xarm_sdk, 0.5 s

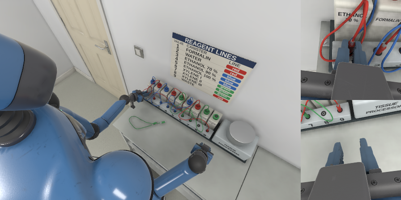R 467 -330 205, 67 0 -74, 0 -100 0, 34. L 636 235 84, 87 -16 -47, -18 -98 0, 12. Base. Camera 106 -301 1065, 41 39 -82, 62 -78 -6
right.set_servo_cartesian([467.0, -329.7, 205.1, 179.7, -42.0, 0.3])
right.set_gripper_position(310)
left.set_servo_cartesian([635.5, 235.2, 83.7, 179.8, -62.0, -10.0])
left.set_gripper_position(105)
base.move(0.0, 0.0, 0.0)

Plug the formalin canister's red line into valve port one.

left.set_servo_cartesian([634.6, 235.6, 50.2, 180.0, -59.2, -10.1])
left.set_gripper_position(3)
base.move(0.1, 0.0, 0.0)
